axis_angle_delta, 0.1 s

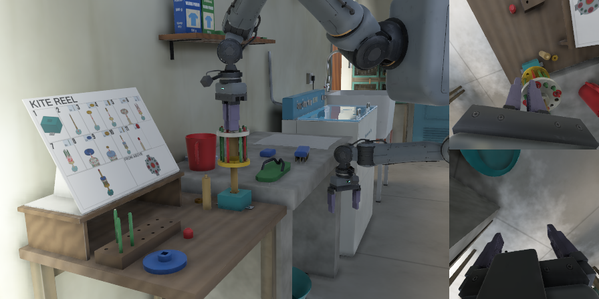R 389 51 598, 0 0 -100, 0 -100 0, 94. L 233 541 966, 0 0 -100, 97 23 0, 17. Base. Camera -897 925 1147, 93 -30 -21, -31 -95 -3

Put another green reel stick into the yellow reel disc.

right position: 0.0 0.0 0.0
left position: -2.7 4.4 -1.6; rotation: 0.00 0.00 -1.00 2.5; gripper: 2.0
base: 0.0 0.0 0.0
